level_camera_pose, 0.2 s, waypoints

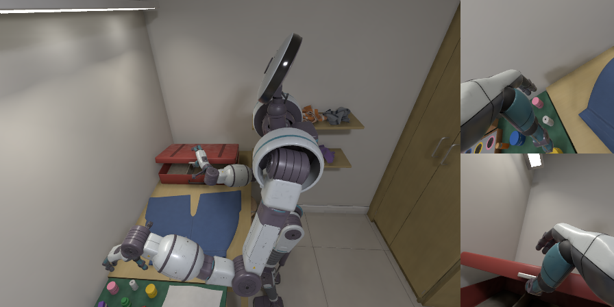R -292 823 1197, -55 45 70, 5 -82 57, 81, tips 21 7 153, 30 108 155, 6 108 154. L -491 900 499, 0 100 0, 100 0 -9, 119, tips 21 13 152, 30 -130 154, 6 -130 154. Base. Camera 1056, -3 56 83, 100 6 0
R427706549445545570505418557081t500500500i500500500m500500500 L377725375500600500600500491119t500500500i500500500m500500500 B500500500

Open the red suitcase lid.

R427700551444544570505418556079t500502500
